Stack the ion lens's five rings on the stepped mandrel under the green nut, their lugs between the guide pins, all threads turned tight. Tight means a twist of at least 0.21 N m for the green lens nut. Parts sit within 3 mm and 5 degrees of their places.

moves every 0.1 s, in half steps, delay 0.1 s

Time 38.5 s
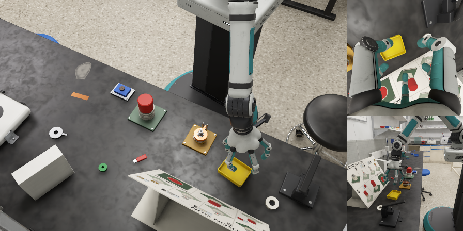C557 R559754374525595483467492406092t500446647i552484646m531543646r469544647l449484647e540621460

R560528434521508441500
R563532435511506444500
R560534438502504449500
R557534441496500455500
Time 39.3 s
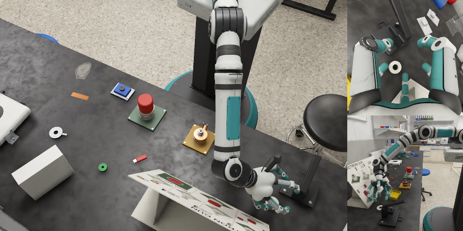C557 R584766349577563493471525408092t500446647i552484646m532544646r469544647l449483647e536670441

hold
hold
hold
hold
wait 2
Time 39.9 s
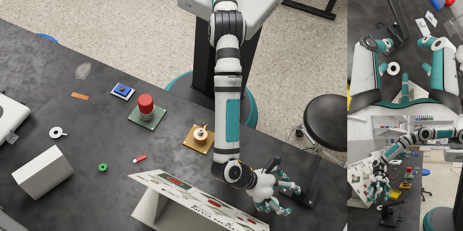C557 R585766349578562492471525407092t500446647i552484646m532544646r469544647l449483647e536673441

hold
R503512501500504500500
R506526500500506500500
R506536500500506500500
R506536498497506499500
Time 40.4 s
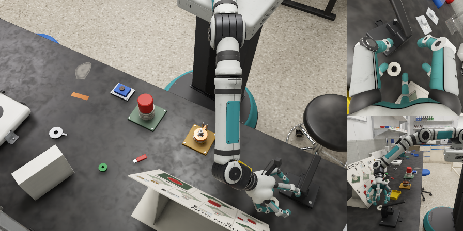C557 R586770348578562490469525408092t500446647i552484646m532544646r469544647l449483647e536675441

R503530501
R501520502500502500500
R499508503
Rr499501500
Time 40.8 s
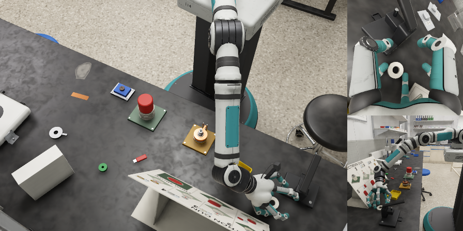C557 R586776348578561488467525409091t500446647i552484646m532544646r470543646l450483646e537681441

Rr498501500
hold
Rr505491500l509504500
Rr504492501
hold
Rl504504500
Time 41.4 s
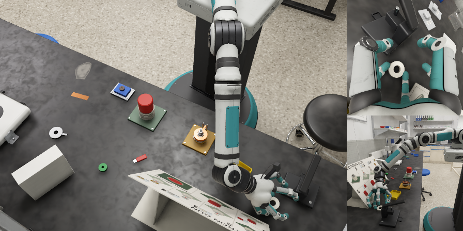C557 R586777348578562488467525409087t500446647i552484646m532544646r473539647l456484647e537682441

Rr500496500
hold
Rl503504500
Rr500495499
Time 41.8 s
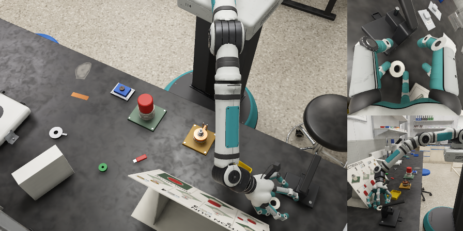C557 R586777348578562488467525409087t500446647i552484646m532544646r474539648l457484647e537682441

Rl502504500
hold
hold
R499482504501502502500
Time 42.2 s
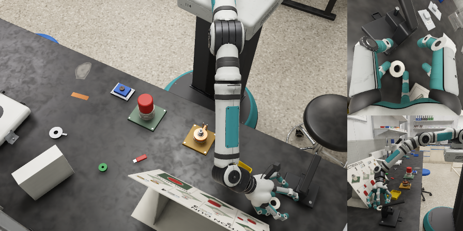C557 R586777348578561488467525409087t500446647i552484646m532544646r474538647l456484648e537682441

R496468506504506505500
R486458515508516512500
R477456526513526521500
R471452533515532527500
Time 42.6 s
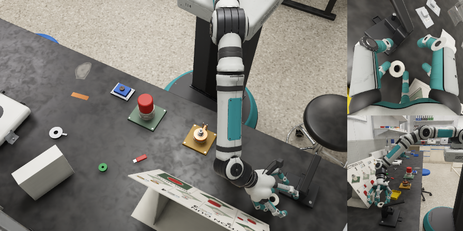C557 R584771350572567484457526414087t500446647i552484646m532544646r474538647l456484648e537670441

R466454538512536530500
R463454542508542531500
R459454547505548534500
R455454550500552534500
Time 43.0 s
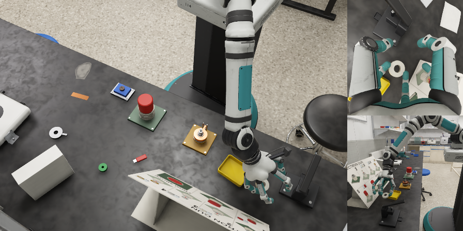C557 R575761357549582471428520433087t500446647i552484646m532544646r474538647l456484648e540642447

R459460547494546527500
R459468543492540521500
R461474542492538520500
R455472548484544516500
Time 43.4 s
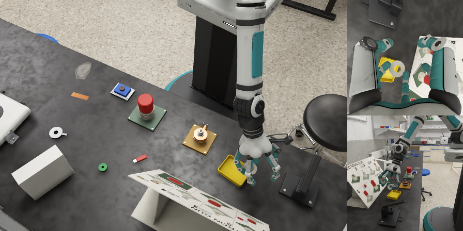C557 R565754366520587456408502461087t500446647i552484646m532544646r474538647l456484648e544623459

R447466557477552514500
R440470562476550510500
R443478559478542505500
R449482550479538499500
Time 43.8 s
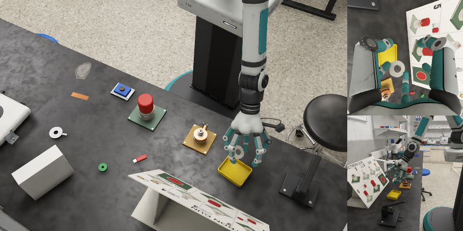C557 R553747377495580440400491497087t500446647i552484646m532544646r474538647l456484648e546612469

R445482556477540493500
R432482569473544488500
R420488577471546482500
R414500579474544477500
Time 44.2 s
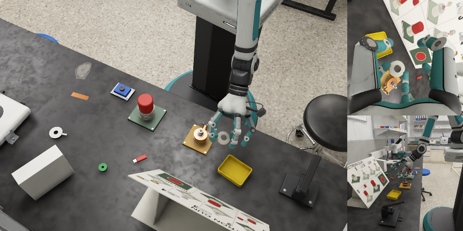C557 R539743390480569430404501529087t500446647i552484646m532544646r474538647l456484648e545607475

R423512574478540478500
R436528561484532482500
R454538545490522489500
R473538526496514493500
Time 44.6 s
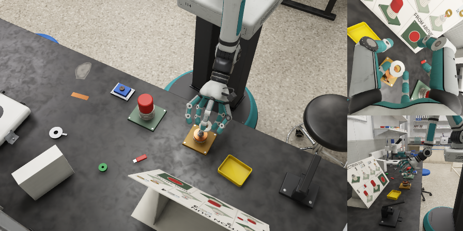C557 R523747404471562427417521551087t500446647i552484646m532544646r474538647l456484648e540608473

R487528513497508497500
hold
R499500504
hold
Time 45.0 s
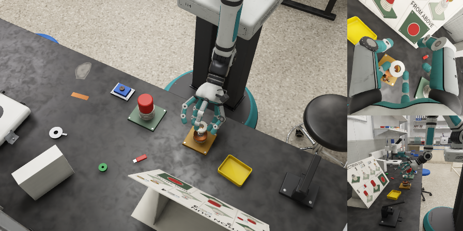C557 R520752406469561428420524555087t500446647i552484646m532544646r474538647l456484648e539613467

hold
R499510503
R499524504
R499530504
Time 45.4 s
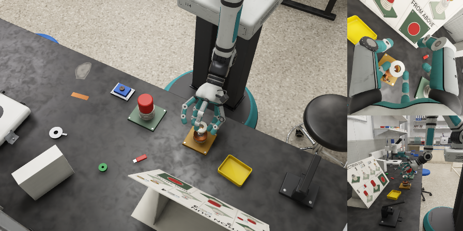C557 R520754407469561428420524555087t500446647i552484646m532544646r474538647l456484648e539613466

R499530504
R499526504
R499522504
R501518504
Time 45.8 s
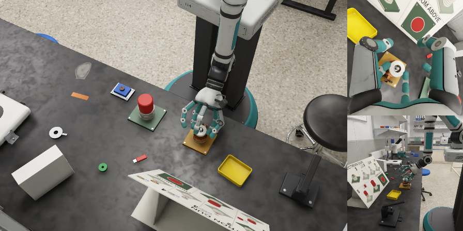C557 R520760407469561428420524555087t500446647i552484646m532544646r474538647l456484648e539620461

R501514502
R501514502
R499512503
R499506503
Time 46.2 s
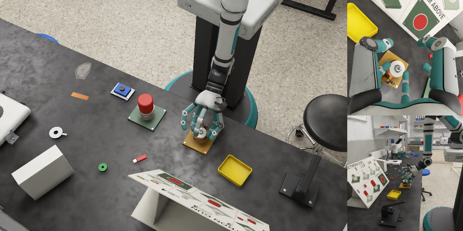C557 R520764407469561428420524555087t500446647i552484646m532544646r474538647l457484648e539624458

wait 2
R499498503r500498500l501502500
R499496503r499500500l500501500
R499494503t500499500i501500500l499500500
R499492503m501501500r499501500l499500500
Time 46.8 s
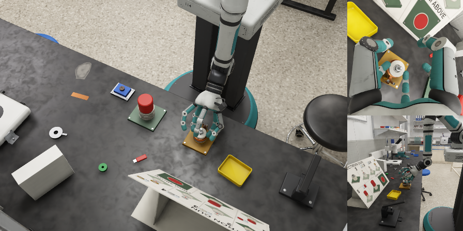C557 R520765407469562428420524555087t500446647i552484646m532544646r474538647l457483648e539624457

R499478503t500498500i502499500m501502500l499500500
R496462501498502501500t500498500i502499500m502502500r499501500l499500500
R477450495496506501500t500495500i505498500m503504500r496505500l494499500
R451442486496514501500t500493500i507498500m504506500r493509499l490498499
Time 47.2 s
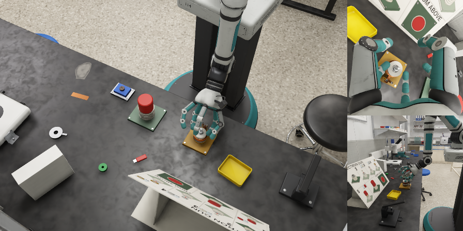C557 R520760407468561428420524555090t500444647i553483646m533545646r473539647l455483648e539620460

R420440486496522501500t500495500i505498500m503504500r492509499l488498499
R398444489495528504500t500499500i502499500m501502500l492499499
R387454497496532506500i499500500m500499500
R383464503496534508500r499501500
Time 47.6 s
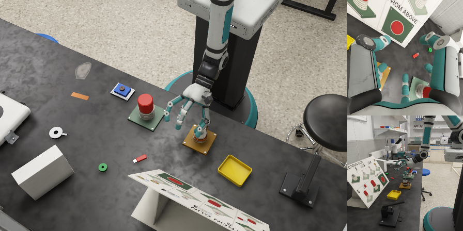C557 R503748404457558431429525566105t500439647i559481646m536550646r466548646l444481647e532612468

R380476508501534508500
R377486511504536507500
R376498513504536505500
R377506515506536504500
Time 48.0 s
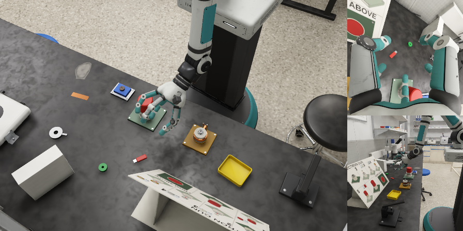C557 R476742405438556445447522582105t500439647i558481646m536549646r465549646l443481647e522611471

R377516517508536504500
R379520516508536504500
R379524516505536503500
R379528516504534501500
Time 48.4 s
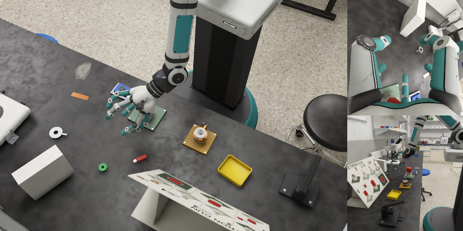C557 R448746408424556466471516594105t500439647i558481646m536549646r465549646l443481647e511617468

R379532516502534499500
R381534516499532498500
R382536518499530496500
R380536518497528497500
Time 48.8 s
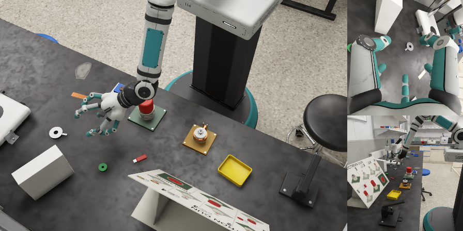C557 R422752412419557487495515599105t500439647i558481646m536549646r465549646l443481647e498628465

R382536518493526498500
R384536517491524499500
R394530516491520499500
R408524515490514501500
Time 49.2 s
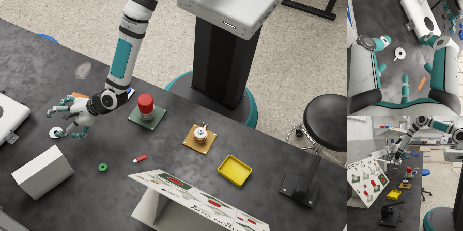C557 R395760415419559502516519597105t500439647i558481646m536549646r465549646l443481647e485643465

R432516512492510502500
R454510509494506502500
R478504505
hold
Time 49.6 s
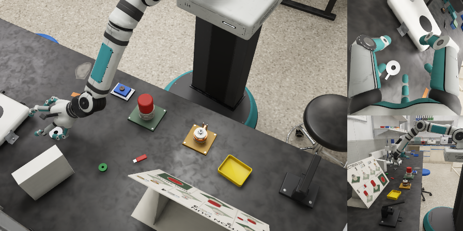C557 R379765418420559506524524594105t500439647i558481646m536549646r465549646l443481647e478654466

hold
hold
R500498500500502500500
hold
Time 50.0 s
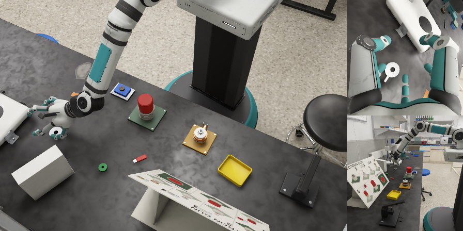C557 R378765418419559505524525594105t500439647i558481646m536549646r465549646l443481647e477654467

R501506502
R497520503498498501500
R495534504
R495540504
